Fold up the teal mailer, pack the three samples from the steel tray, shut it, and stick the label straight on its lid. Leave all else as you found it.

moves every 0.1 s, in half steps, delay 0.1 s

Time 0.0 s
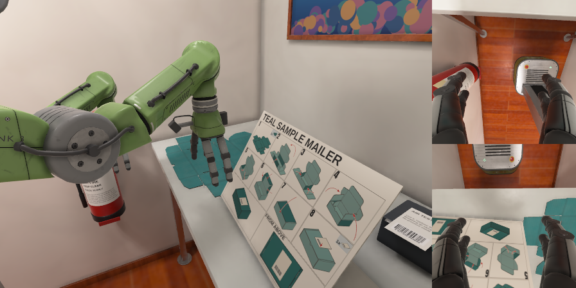C525 R492577388500600500459500591126t518426647i518574647m482574647r482426647e449530327 L410595441500600500541500409126t518574647i518426647m482426647r482574647e379544371

R499498498 L499498498
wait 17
R500498496 Lt500499500i500501500m500501500r500499500
R502496485t500506500i500494500m500494500r500506500 L505496497502508499500t500494500i500506500m500506500r500494500
R505490471t500512500i500489500m500489500r500511500 L513494494502516499500t500488500i500512500m500512500r500488500
R509482451t500511500i500489500m500489500r500511500 L525490491504530500500t500489500i500512500m500512500r500488500
R513478439t500509499i500489499m500489499r500511499 L536486489506544498500t500491500i500511500m500511500r500489500
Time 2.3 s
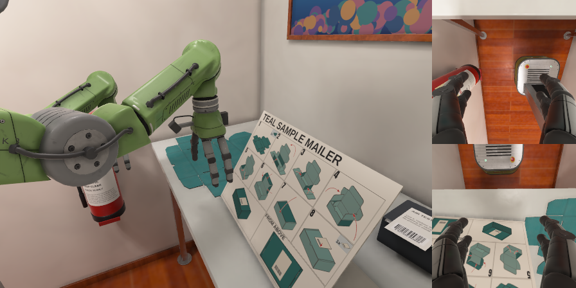C525 R493576386500600500459500591120t518432647i518568647m482568647r482432647e448530325 L412594440500600500535500406120t518568647i518432647m482432647r482568647e379544371

R510482446t500506500i500489500m500489500r500511500 L542484488506554498500t500494500i500511500m500511500r500489500
R507488462t500505500i500489500m500489500r500511500 L545482488506560498500t500495500i500511500m500511500r500489500
R504494481t500506500i500488500m500488500r500512500 L545482488506560498500t500495500i500511500m500511500r500489500
Rt500507500i500489498m500489498r500511498 L545484488506560498500t500493500i500511498m500511498r500489498
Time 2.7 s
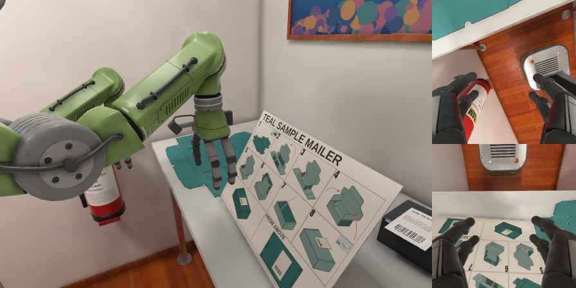C525 R495572375500600500459500591096t518442647i518554647m482554647r482446647e447530318 L420591438502600505497505400095t518557647i518446647m482446647r482554647e378544373

Rt500508500i500489494m500489494r500511494 L543484489506560498500t500492499i500511493m500511493r500489493
R497498499t500508500i500488488m500488488r500512488 L543484489506560498500t500492499i500512488m500512488r500488488
Rt500508498i500491489m500491489r500509489 L543482489508560497500t500491498i500509489m500509489r500491489
Rt500509494i500496493m500496493r500504493e500498500 L543482489508560497500t500491494e509512513
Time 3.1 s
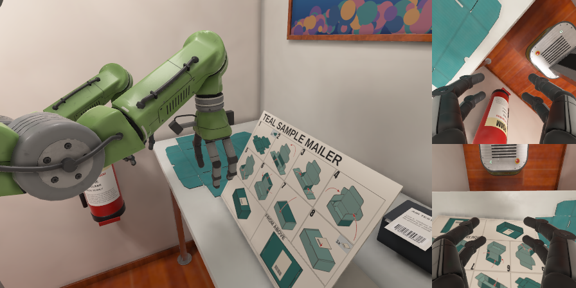C525 R495572375500600500459500591072t518451647i518539641m482539641r482461641e447530318 L430588436505600508454510412071t518548646i518461641m482461641r482539641e378545375

Rt500509491i500497495m500497495r500503495 L545482488506560498500t500491491i500503495m500503495r500497495
Rt500510488 L545482488506560498500t500491489
Rt500504494 L547482489506560498500t500496494
Rt500503495 L547484489506560498500t500497496
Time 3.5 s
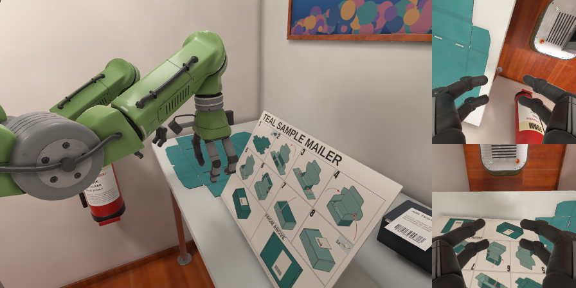C525 R495572375500600500459500591054t518463638i518533632m482533632r482467632e447529318 L440584434510599510420514442053t518537637i518467632m482467632r482533632e380547378

Rt500502498 L549482488506562498500t500498498
Rt500502502i500496499m500496499r500504499 L549480488506562498500t500498502i500505499m500505499r500495499
Rt500499501i500501500m500501500r500499500 L547480489506560498500t500501501i500499500m500499500r500501500
Rt500500499i500499500m500499500r500501500 L545482488506560498500t500500499i500501500m500501500r500499500
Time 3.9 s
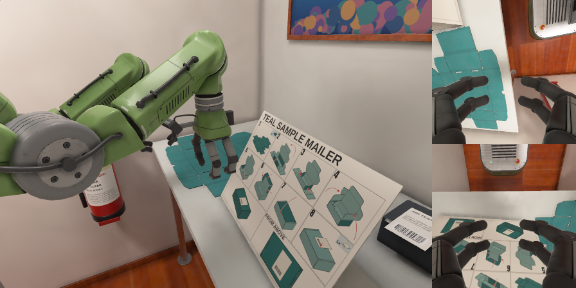C525 R495572375500600500459500591049t518467634i518532632m482532632r482468632e447529318 L451581432515598509403517485049t518533634i518468631m482468631r482532631e385547383

Rt500501496i500502500m500502500r500498500 L543484489508560497500t500499496i500498500m500498500r500502500
Rt500501497 L543482489508560497500
Ri500501500m500501500r500499500 L543482489506560498500i500499500m500499500r500501500
L543482489506560498500
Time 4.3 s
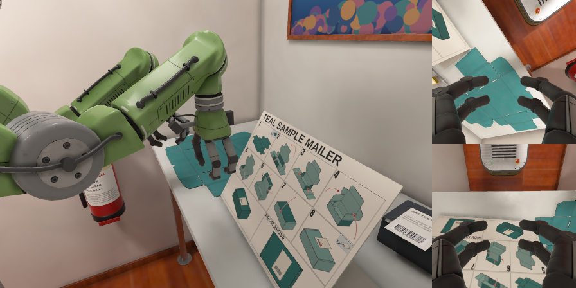C525 R495572375500600500459500591049t518467632i518532631m482532631r482468631e447529318 L462577430520598507406517530049t518533632i518468631m482468631r482532631e391547386

L543482489506560498500
L544484491506560498500
L544482491506560498500
L545482488508560497500
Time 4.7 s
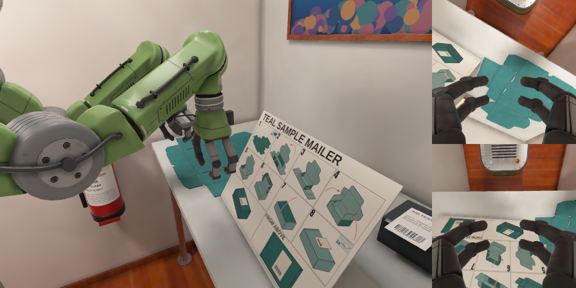C525 R495572375500600500459500591049t518467631i518532631m482532631r482468631e447529318 L471574428522597501430515569049t518532631i518468631m482468631r482532631e398546391

L543482489508556497500
L538484490506550498500
L528486492504536500500
L517492494502522499500
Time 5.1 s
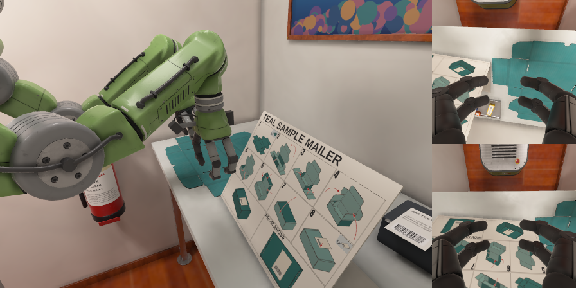C525 R495572375500600500459500591049t518467631i518532631m482532631r482468631e447529318 L481570426523597497465511593049t518532631i518468631m482468631r482532631e406544394

L508494497
hold
hold
hold
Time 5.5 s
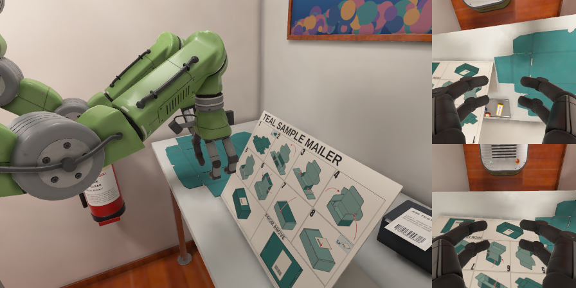C525 R495572375500600500459500591049t518467631i518532631m482532631r482468631e447529318 L484569425522597495474511596049t518532631i518468631m482468631r482532631e409543395

hold
hold
R498498497 L498498497
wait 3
B501502501
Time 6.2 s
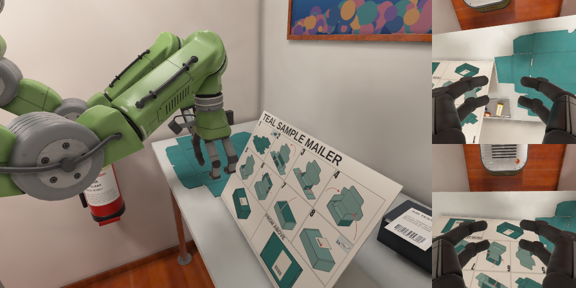C525 R495572374500600500459500591049t518467631i518532631m482532631r482468631e447529318 L483569425523597495474511596049t518532631i518468631m482468631r482532631e409543395

B505508502
B512517504
B518527507
B523535509
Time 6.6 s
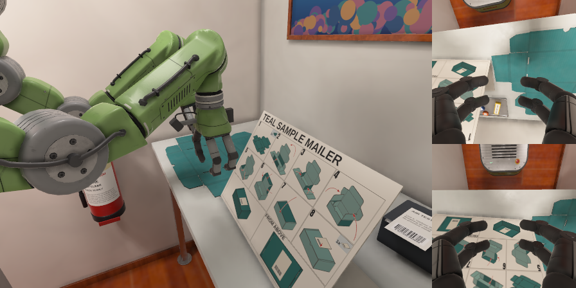C525 R496571380500600501458499591049t518467631i518532631m482532631r482468631e448529322 L484568430523597496473510596049t518532631i518468631m482468631r482532631e409543400

B527542511
L497502507 B531547512
B534552513
B536555514
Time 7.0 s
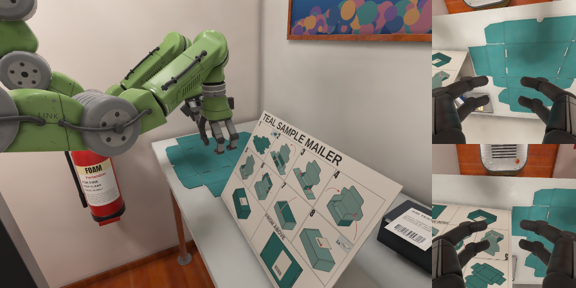C525 R498572407500600500455500589049t518467631i518532631m482532631r482468631e451529345 L484569458523597496470511595049t518532631i518468631m482468631r482532631e410543421

B536556515
B536556515
B535555514
B533551513
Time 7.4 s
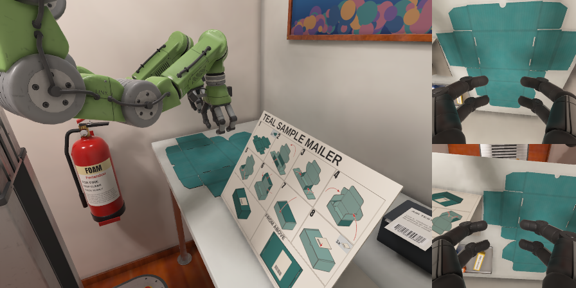C525 R498572441500600500452500587049t518467631i518532631m482532631r482468631e454529376 L482569490523597497466511593049t518532631i518468631m482468631r482532631e410543450

B530546512
B526540510
B522533508
B517525506
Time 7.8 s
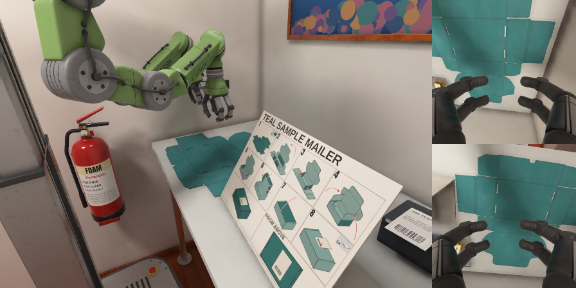C525 R497572468500600499449500586049t518467631i518532631m482532631r482468631e456529402 L480570517523597497463511592049t518532631i518468631m482468631r482532631e409543475

B511516504
hold
hold
hold
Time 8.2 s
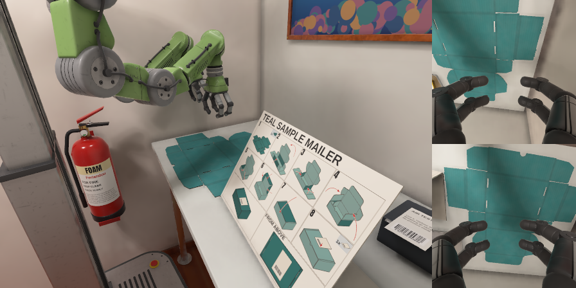C525 R497572475500600499448501585049t518467631i518532631m482532631r482468631e456529412 L479570524523597498462511592049t518532631i518468631m482468631r482532631e409543484

hold
hold
hold
hold
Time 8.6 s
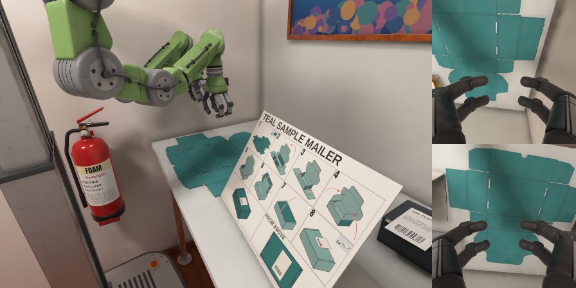C525 R497572474500600500448500585049t518467631i518532631m482532631r482468631e457529412 L479569523523597498462511592049t518532631i518468631m482468631r482532631e409543484

hold
hold
hold
E499500
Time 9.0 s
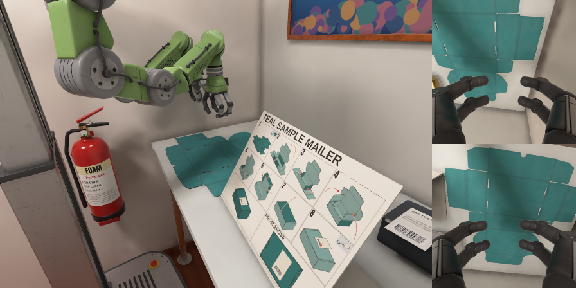C525 R497572475500600500448500585049t518467631i518532631m482532631r482468631e457529412 L479569524523597498462511592049t518532631i518468631m482468631r482532631e409543484

E484502
E456506
E424510
E403512
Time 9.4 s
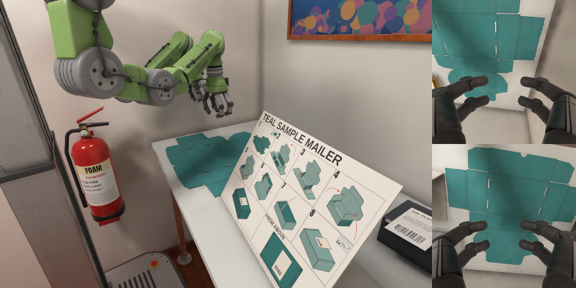C525 R497572475500600500448500585049t518467631i518532631m482532631r482468631e457529412 L479569524523597498462511592049t518532631i518468631m482468631r482532631e409543484

E402512
E422510
hold
hold
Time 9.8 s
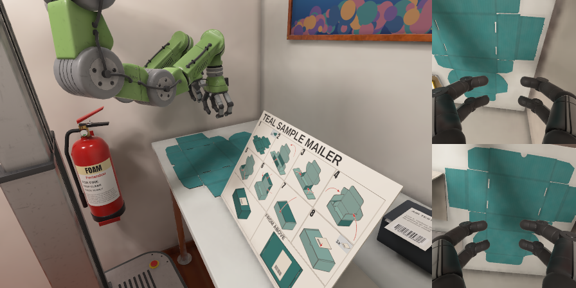C525 R497572475500600500448500585049t518467631i518532631m482532631r482468631e457529412 L479569523523597498462511592049t518532631i518468631m482468631r482532631e409543484

hold
hold
hold
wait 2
R499502497 L498502499
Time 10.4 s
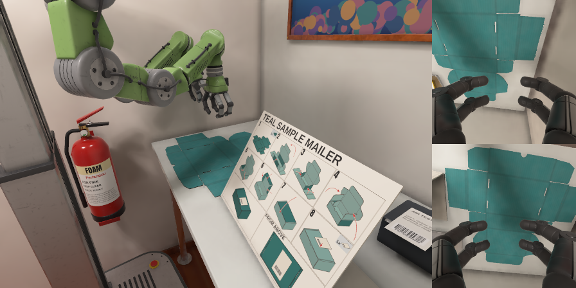C525 R497572475500600500448500585049t518467631i518532631m482532631r482468631e457529412 L479569524523597498462511592049t518532631i518468631m482468631r482532631e409543484

R498514499e502514501 L498514499e502514501
R498530499e502530501 L499530497e502530501
R499544497e502542501 L499542497e500542500
R499546497e502546501 L498544499e502544501
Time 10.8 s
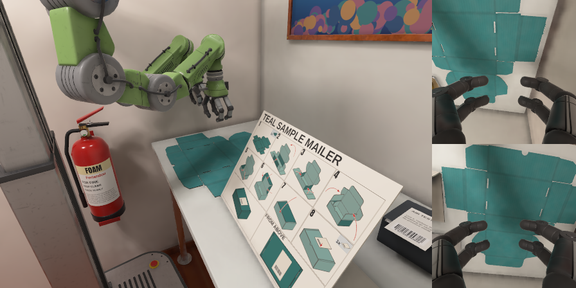C525 R497577475500600500448500585049t518467631i518532631m482532631r482468631e457533412 L479574523523597498462511592049t518532631i518468631m482468631r482532631e409546484

R499540497e502542501 L498540499e502542501
R498524499e502530504 L498524499e503532502
hold
hold
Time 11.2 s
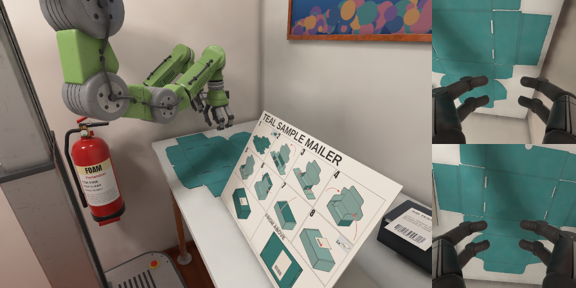C525 R497584475500600500448500585049t518467631i518532631m482532631r482468631e457541412 L479582524523597498462511592049t518532631i518468631m482468631r482532631e409555484

L499500497
hold
hold
R501500498
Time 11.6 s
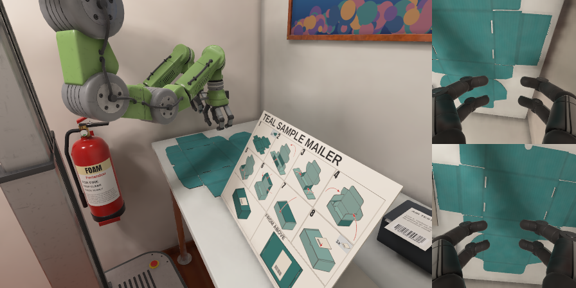C525 R497584475500600500448500585049t518467631i518532631m482532631r482468631e457542412 L479582524523597498462511592049t518532631i518468631m482468631r482532631e409555484

R503502495499500497500
R511506491497498493500
R520512485493496488500
R532516478490494483500
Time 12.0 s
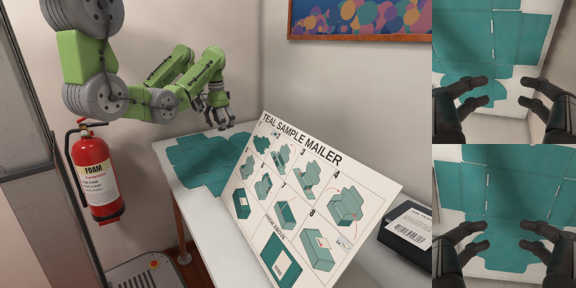C525 R499585474503600498447503585049t518467631i518532631m482532631r482468631e456542412 L479582524523597498462511592049t518532631i518468631m482468631r482532631e409555484

R543518473486492478500
R553520469482490473500
R562520463477486467500
R570514458473482462500
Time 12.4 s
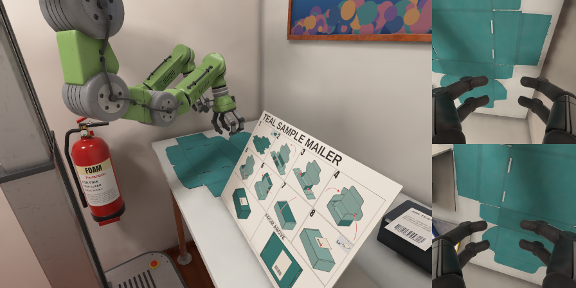C525 R510589467520597487444522579049t518467631i518532631m482532631r482468631e456544412 L479582524523597498462511592049t518532631i518468631m482468631r482532631e409555484

R575508457469480460500e493510495
R580502458467476456500e492510494
R582492462461470451500e491514492
R582482469456464451500e491516492
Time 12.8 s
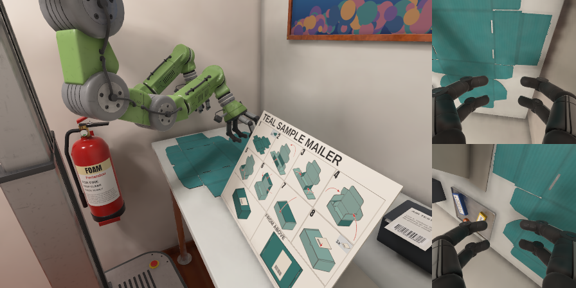C525 R528591458551581472444556561049t518467631i518532631m482532631r482468631e455546411 L479582524523597498462511592049t518532631i518468631m482468631r482532631e409555484

R578472481450458449500e490518490
R570464497446452448500e488518489
R558458518440448449500
R542458541436442451500
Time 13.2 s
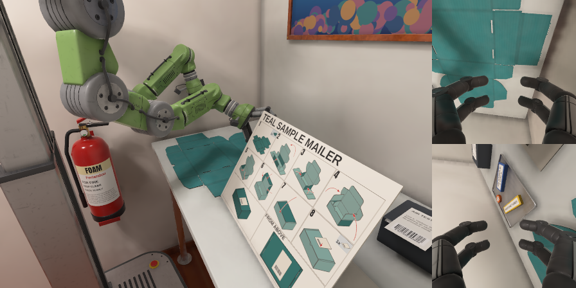C525 R545583456584545470458589515049t518467631i518532631m482532631r482468631e453549409 L479582524523597498462511592049t518532631i518468631m482468631r482532631e409555484

R524466565431436452500
R503482584426432456500
R480500603422428458500
R458520614420426462500
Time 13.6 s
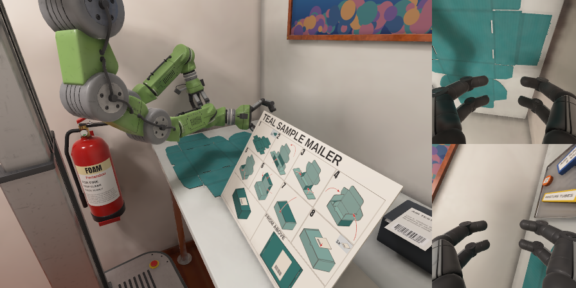C525 R550577472600506501495589454049t518467631i518532631m482532631r482468631e451553406 L479582524523597498462511592049t518532631i518468631m482468631r482532631e409555484

R443540619414426466500
R434552614413428467500
R430560602415430468500
R434558588416434467500
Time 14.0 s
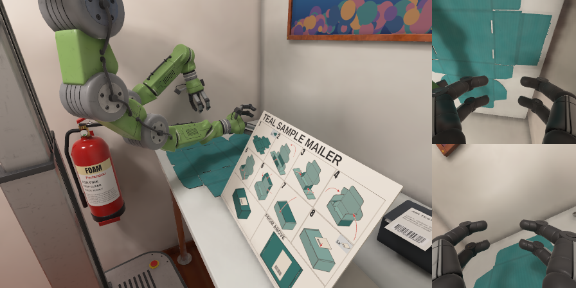C525 R538586498586499551547542422049t518467631i518532631m482532631r482468631e449556404 L479582524523597498462511592049t518532631i518468631m482468631r482532631e409555484

R444548575418438463500
R454536563421440460500
R464526548426442456500
R476516535430444454500e517500507
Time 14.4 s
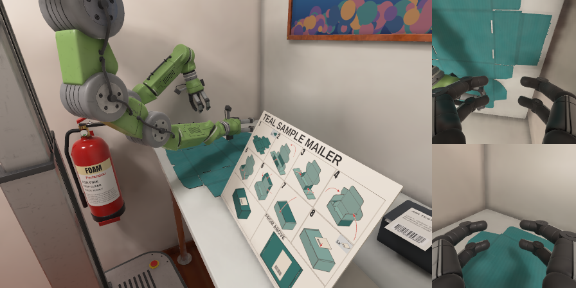C525 R526596515559519579581480444049t518467631i518532631m482532631r482468631e451555405 L479582524523597498462511592049t518532631i518468631m482468631r482532631e409555484

R485512519432444454500e520494509
R488508507437444454500e522490510
R494512491438444455500e522488510
R500512478440446456500
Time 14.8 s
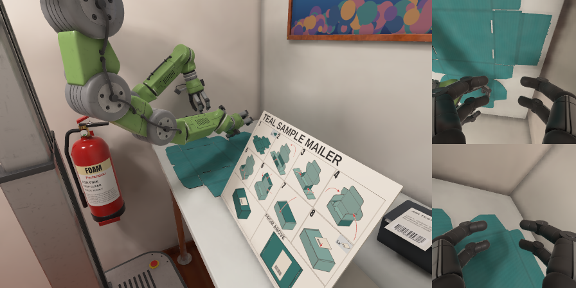C525 R522601519536543583577436499049t518467631i518532631m482532631r482468631e454554406 L479582524523597498462511592049t518532631i518468631m482468631r482532631e409555484

R505510467443446459500
R509510458446448463500
R512510447449450465500
R516506441449452468500
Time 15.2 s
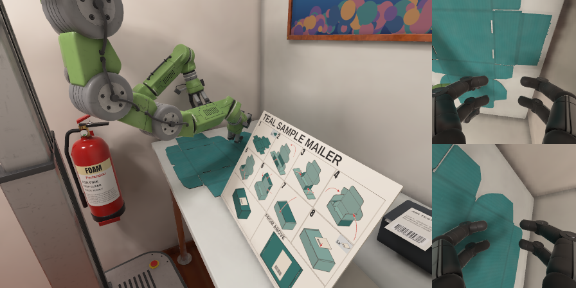C525 R523604511522566571544428553049t518467631i518532631m482532631r482468631e459551408 L479582524523597498462511592049t518532631i518468631m482468631r482532631e409555484

R520504436452454472500
R521500434454456476500e522488507
R520498431456458479500e520492506
R522494433459462482500e519490508
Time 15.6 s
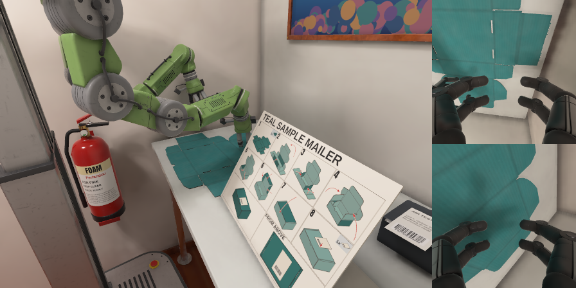C525 R527606496516584551507447585049t518467631i518532631m482532631r482468631e462549409 L479582524523597498462511592049t518532631i518468631m482468631r482532631e409555484

R521490437464466485500e517488507
R519488440466468489500e517488507
R518488445470472491500e515490506
R517488451474478492500e514490505
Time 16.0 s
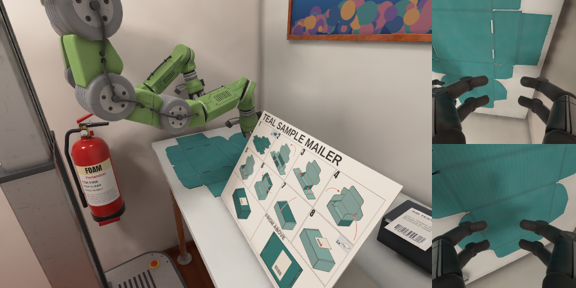C525 R532604482515593532479471593049t518467631i518532631m482532631r482468631e465547409 L479582524523597498462511592049t518532631i518468631m482468631r482532631e409555484

R514488459479482495500e511492505
R509488465483484496500e509494504
R506492473485488497500e508494503
R505494482489492498500e507496505
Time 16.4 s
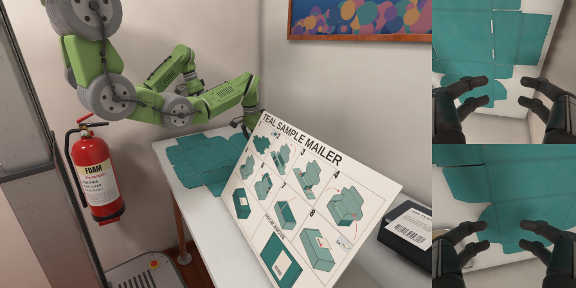C525 R534603473515597520465486593049t518467631i518532631m482532631r482468631e467546409 L479582524523597498462511592049t518532631i518468631m482468631r482532631e409555484

R502496489
hold
R498498499
hold
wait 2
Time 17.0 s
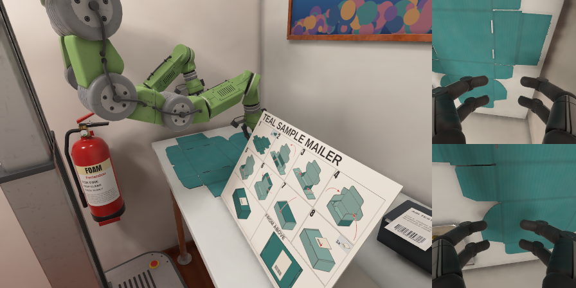C525 R535602471515597518463489592049t518467631i518532631m482532631r482468631e467545409 L479582524523597498462511592049t518532631i518468631m482468631r482532631e409555484

R498508499 L508504498
R498520499 L523514499
R498534499 L546528497
R498544499 L567542498
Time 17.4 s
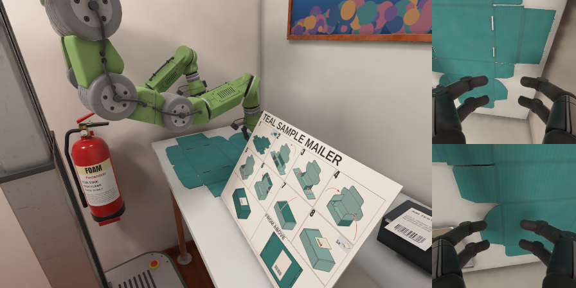C525 R535605471515597517463489592049t518467631i518532631m482532631r482468631e467546409 L483584524523597498462511592049t518532631i518468631m482468631r482532631e410556485

R498540499 L582550498
R498526499500498500500 L587552497
R499510497 L587554497
L584556497502502497500
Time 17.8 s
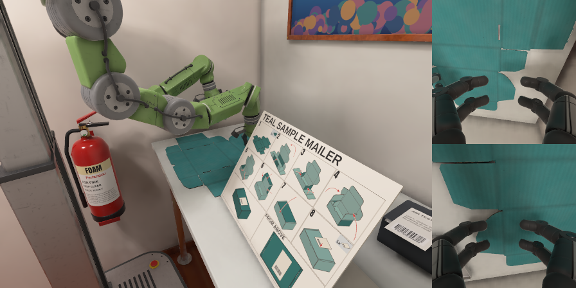C525 R535613472515597517462490592049t518467631i518532631m482532631r482468631e467548410 L501595523522598497462511592049t518532631i518468631m482468631r482532631e420555487

L566562496
L544568496
L521556498
L507536497
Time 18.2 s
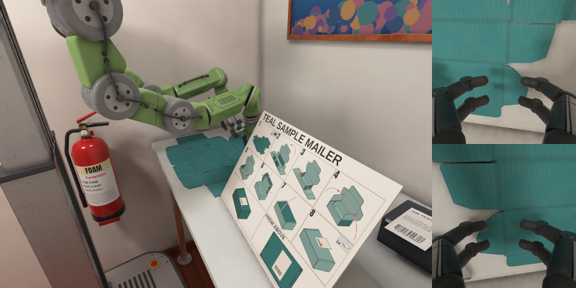C525 R535613471515597517462489592049t518467631i518532631m482532631r482468631e467548409 L514609523522598497463511592049t518532631i518468631m482468631r482532631e430551490

L499516497
L497504498
hold
R498500499
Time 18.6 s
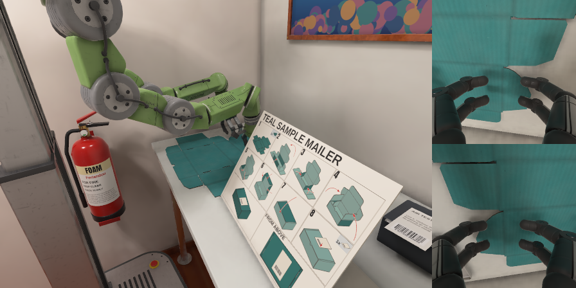C525 R535613471515597517462489592049t518467631i518532631m482532631r482468631e467548409 L514613523523597498463511592049t518532631i518468631m482468631r482532631e430552489

L498500499
R497506501 L498506499
R497512501 L497512498
R497518501 L498518496
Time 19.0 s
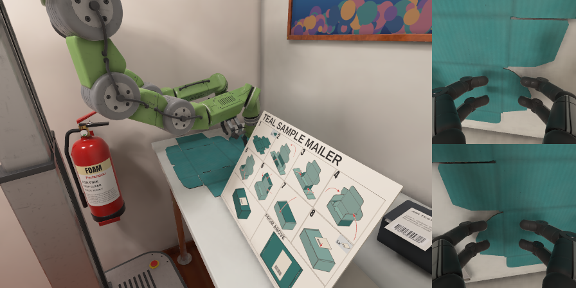C525 R535614472515597517462490592049t518467631i518532631m482532631r482468631e467548409 L514614523523597498463511592049t518532631i518468631m482468631r482532631e430552489

R497520501 L498520496502498501500
R496520499 L498518496
R497514501499502497500 L497516498
R497508501
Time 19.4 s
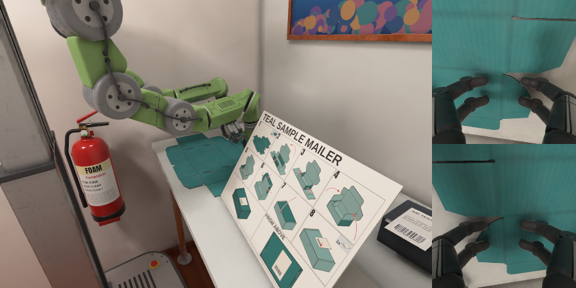C525 R535618472515597517462490592049t518467631i518532631m482532631r482468631e468549410 L514618522523597499462510592049t518532631i518468631m482468631r482532631e430552489

Rt500500501
Lt500501501
R497504498502500501500
Rt500500502 Lt500501502
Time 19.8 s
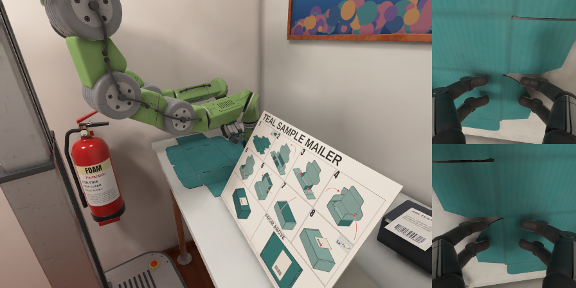C525 R535618472516597517462491592049t518467631i518532631m482532631r482468631e467549410 L514618522523597499462510592048t518532630i518468631m482468631r482532631e430552489

hold
R496504499 L499502497
R492504504t500499502 L498502492t500502502
R489504509 L499502487
R486502510 L499502484t500501502
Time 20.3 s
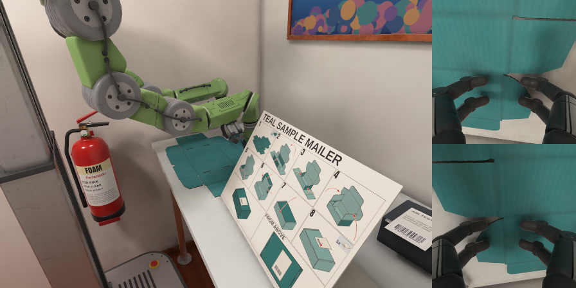C525 R534618472516597517462490592049t518468631i518532631m482532631r482468631e467549410 L514618522523597499462509592049t518533631i518468631m482468631r482532631e430552489

R486502510 L497502483
R488502511 L495502494
R487504513 L489502505
R479504510500502500500 L483502508498502499500t500500501
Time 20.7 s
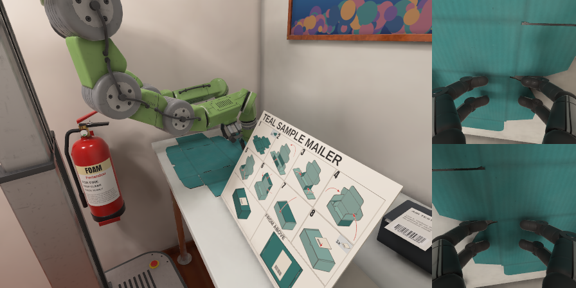C525 R532618474516597517462490592050t518467632i518532631m482532631r482468631e467549411 L514618520523597499462509592049t518533632i518468631m482468631r482532631e430553488

R469504503500504500500 L476502503498504499500
R461504490502506501500 L470502494498506499500
R454504478502508501500t500501501 L465504483500506500500
R453504473502508501500 L467504477500506500500t500501500
